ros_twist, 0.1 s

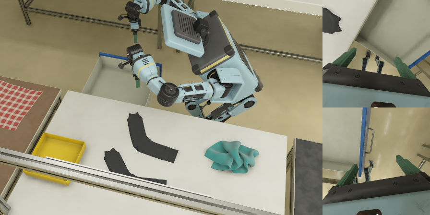R 492 -341 935, 0 0 -100, 0 -100 0, 110. L 532 49 947, 0 0 -100, 0 -100 0, 110. Base. Camera 652 1422 2446, -12 -60 -79, -98 18 1

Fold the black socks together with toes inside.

right_twist: {linear: {x: 0.003, y: -0.003, z: 0.126}, angular: {x: 0.00, y: 0.00, z: 0.00}}
right_gripper: {position: 0.110}
left_twist: {linear: {x: -0.008, y: -0.003, z: 0.126}, angular: {x: 0.00, y: 0.00, z: 0.00}}
left_gripper: {position: 0.110}
cmd_vel: {linear: {x: 0.000, y: 0.000}, angular: {z: 0.00}}
